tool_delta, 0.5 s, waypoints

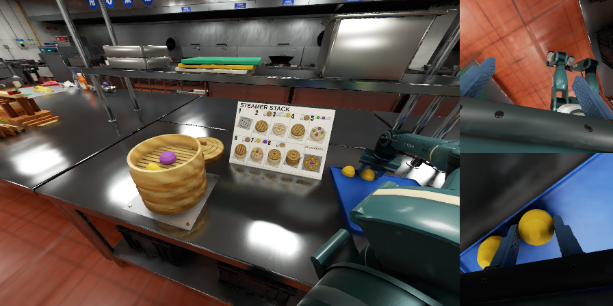R 603 462 519, 18 96 21, 77 0 -64, 47. L -523 77 -11, 0 100 0, 85 0 53, 110. Base. Head -32 34. Camera 1285, 0 56 83, 100 0 0

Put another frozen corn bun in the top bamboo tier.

R505498479500500500490 L500500500 B500500500
